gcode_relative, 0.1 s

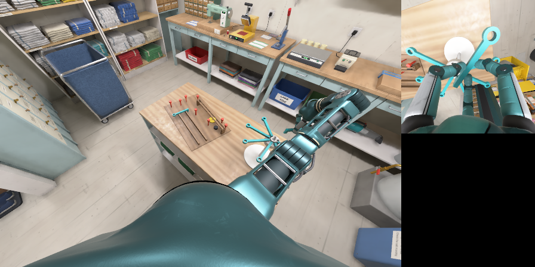R 513 -450 1118, 0 -7 -100, -99 -10 0, 22, tips 0 -14 152, 20 12 152, -18 11 152. Base. Head 3 55. Camera 102 4 1631, 58 3 -82, 5 -100 0

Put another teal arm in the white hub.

G91 G1 X1.2 Y0.2 Z-10.0 A0.0 B0.0 C0.0 S6.9
